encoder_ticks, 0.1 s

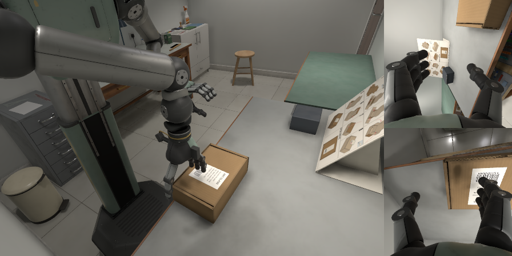R joints 91 6 -115 83 -69 1 74, 527 -29 914, 2 -8 -100, -5 100 -8, 119, tips 0 -69 145, 23 67 147, 0 68 146, -23 68 147. L joints -43 45 -28 139 48 -22 13, 394 275 976, 93 4 -37, -37 -2 -93, 79, tips 0 49 145, 23 -47 147, 0 -47 146, -23 -47 146. Torso joints 833. Base. Camera 835 -312 1388, -55 61 -58, 78 62 -9
3080,2122,741,2991,1260,2062,2892,119,0,-69,145,23,67,147,0,68,146,-23,68,147,1563,2555,1731,3625,2589,1801,2201,79,0,49,145,23,-47,147,0,-47,146,-23,-47,146,833,0,0,2048

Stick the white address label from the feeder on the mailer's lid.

3131,2142,745,3012,1241,2103,2887,119,0,-69,145,23,67,146,0,67,147,-23,67,146,1564,2552,1729,3619,2588,1805,2203,79,0,50,145,23,-48,147,0,-48,146,-23,-48,146,836,0,0,2048
